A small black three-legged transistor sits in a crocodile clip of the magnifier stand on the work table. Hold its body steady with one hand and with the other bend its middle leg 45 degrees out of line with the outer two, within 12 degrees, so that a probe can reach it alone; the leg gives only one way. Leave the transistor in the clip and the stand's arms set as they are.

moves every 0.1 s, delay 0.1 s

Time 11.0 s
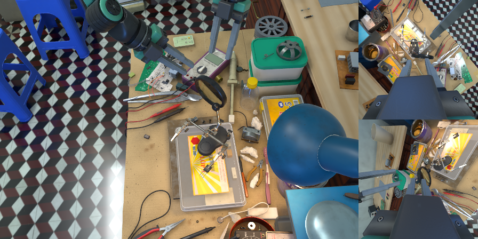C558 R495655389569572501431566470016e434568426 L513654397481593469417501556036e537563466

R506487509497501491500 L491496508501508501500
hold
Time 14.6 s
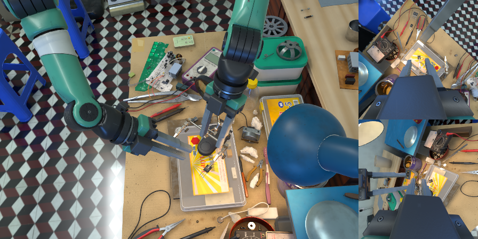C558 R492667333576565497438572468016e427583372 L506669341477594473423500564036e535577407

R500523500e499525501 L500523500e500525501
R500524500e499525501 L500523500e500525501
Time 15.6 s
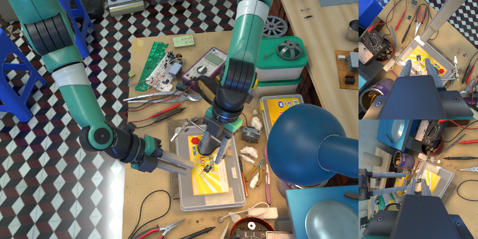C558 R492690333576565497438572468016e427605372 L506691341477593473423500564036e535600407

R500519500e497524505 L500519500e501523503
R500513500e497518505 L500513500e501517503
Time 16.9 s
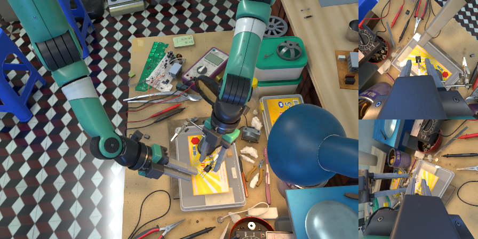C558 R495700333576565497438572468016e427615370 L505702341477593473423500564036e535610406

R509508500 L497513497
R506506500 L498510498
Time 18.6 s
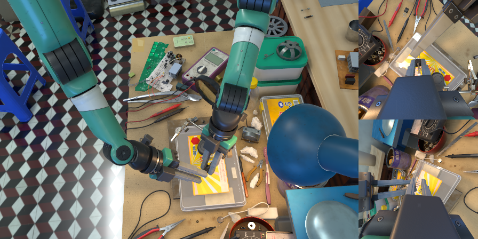C558 R501704333577564498439572467016e434614361 L504707339477594473423500564015e534611401

R501498500
R500498501
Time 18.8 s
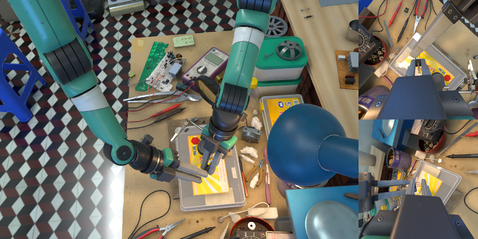C558 R501704333577564498439572467016e434614361 L504707339477594473423500564015e534611401

R501497501
R501497501
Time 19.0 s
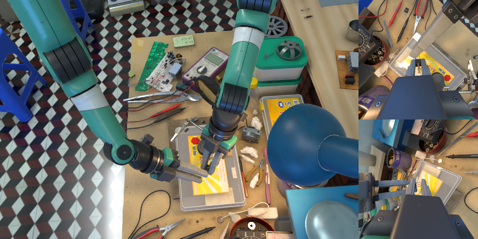C558 R502704333577564498439572467016e434614361 L504707339477594473423500564015e534611401

R501496502
R502496502
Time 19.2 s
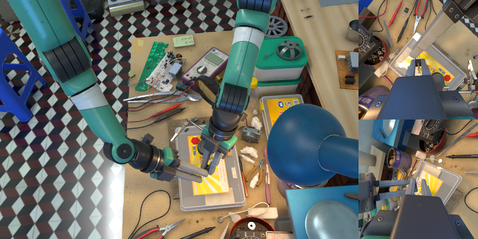C558 R502703333577564498439572467016e433614362 L504707339477594473423500564015e534611401

R502496502500500500500
R502496502
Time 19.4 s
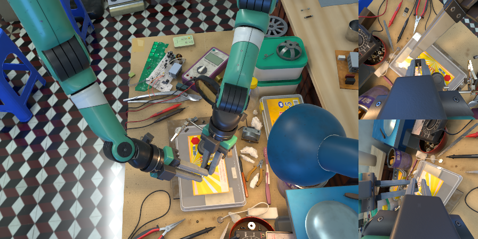C558 R502703334577564498439572467016e432614364 L504707339477594473423500564015e534611401

R501496502
R501497502
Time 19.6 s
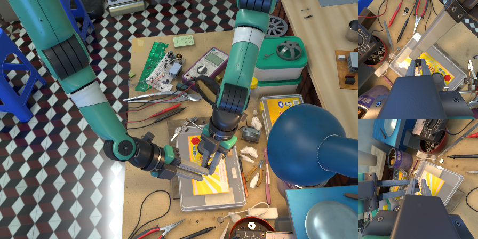C558 R502702334576564498439572467016e432614365 L504707339477594473423500564015e534611401

hold
hold
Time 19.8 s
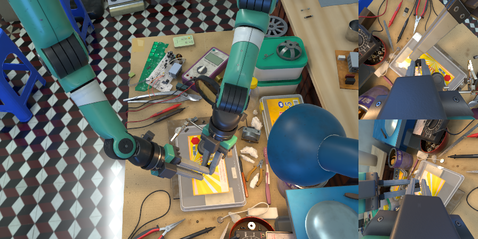C558 R502701334576564498439572467016e431614365 L504707339477594473423500564015e534611401

R498499500
R495497499
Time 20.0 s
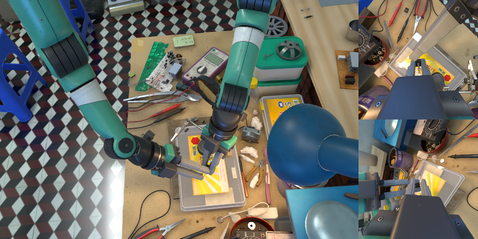C558 R502701334576564498439572467016e431614366 L504707339477594473423500564015e534611401

R492495499
R490493499
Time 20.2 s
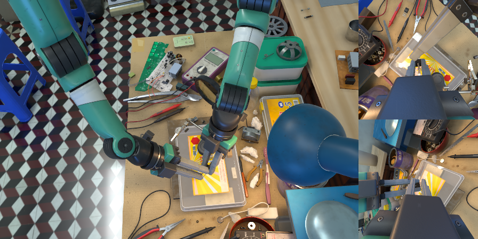C558 R502701334577564498439572467016e431614366 L504707339477594473423500564015e534611401

R492494499
hold
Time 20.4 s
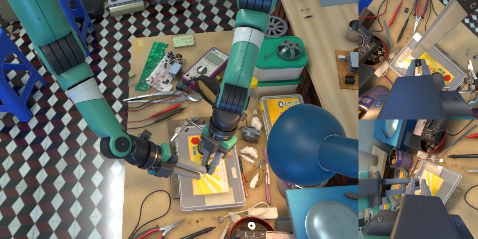C558 R500700334577564498439572467016e429614368 L504707339477594473423500564015e534611401

hold
R500500500
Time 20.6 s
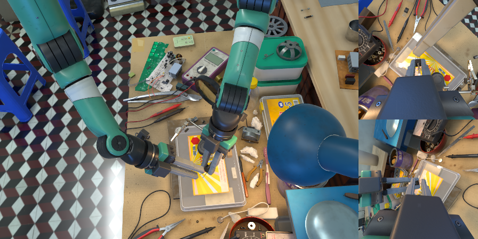C558 R499699334577564498439572467016e428615369 L504707339477594473423500564015e534611401

hold
R499500500500500500524 L500501500500500500535
R496497499499502501500
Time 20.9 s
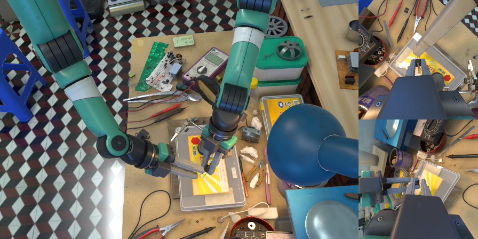C558 R499699334577564498439572467016e428615369 L504707339477594473423500564015e534611401

R491493498497503501500
R485489496496505501500
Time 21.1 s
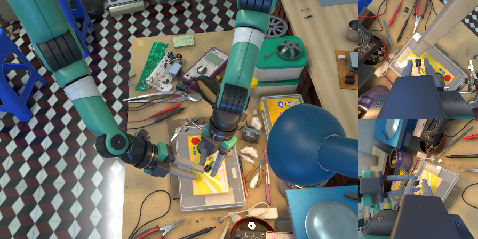C558 R498698334576565496438571468029e428615370 L504707339477594473423500564038e534611401

R481486492494507501500 L500499501
R479485488494508502500 L501494501499500500500
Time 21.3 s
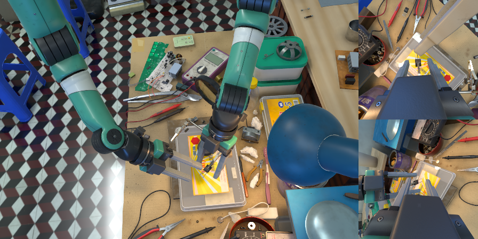C558 R494695333575565491436569468040e424614377 L504707339477594473423499564050e534611401

R478486485494507502500 L503488502497499500500
R479487483495505501500 L505479502495499500500
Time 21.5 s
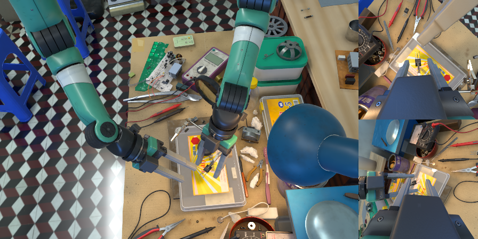C558 R491693331574566486434568468040e422614379 L504706340477594473423500564050e534611401

R481488483497504501500 L507470502493499500500
R485490485 L509460499492499500500
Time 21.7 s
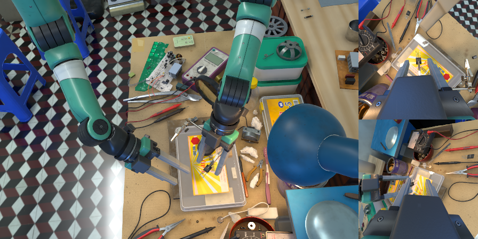C558 R487691328573566482432566468040e422613383 L505702340477592470423502563050e535610405

R488493488 L509455496492498501500
R492495491 L508458494
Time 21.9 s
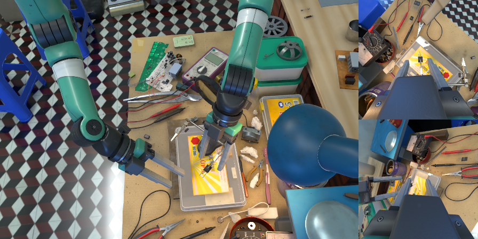C558 R484689326572566480431566469040e423613384 L507694340477591465422505563050e536608410

R494497494 L506467494
R497498496 L504481496499500500500
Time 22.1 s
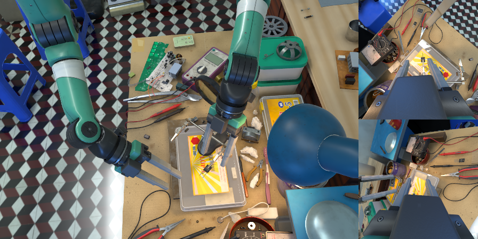C558 R482688324572566480431566469040e424613384 L508687339477590462422506562050e535605415

L502492497
hold
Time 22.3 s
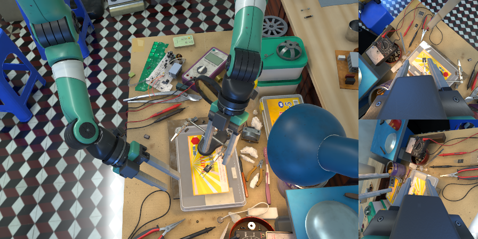C558 R482688323572566480431566469040e424613384 L509683338477589462422506562050e533605417

hold
L500500500
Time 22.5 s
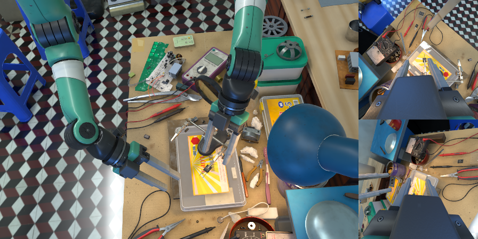C558 R482688323572566480431566469040e424613384 L509683338477589462422506562050e533605417

hold
hold
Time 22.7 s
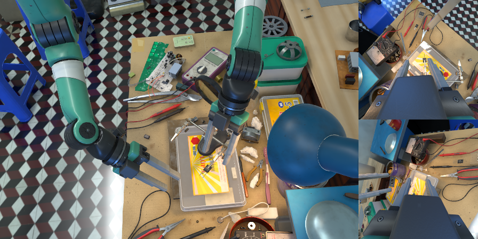C558 R482688323572566480431566469040e424613384 L509683338477589462422506562050e533605417

hold
hold
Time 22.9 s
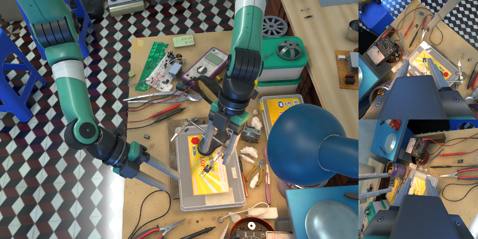C558 R482688323572566480431566469040e424613384 L509683338477589461422506562050e533605417

hold
hold
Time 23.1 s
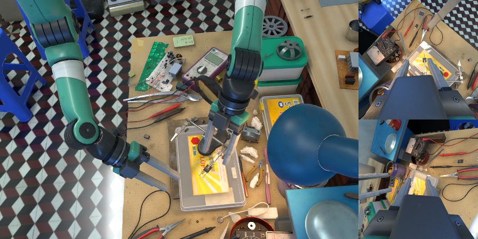C558 R482688323572566480431566469040e424613384 L509683338477589461422506562050e533605417

done
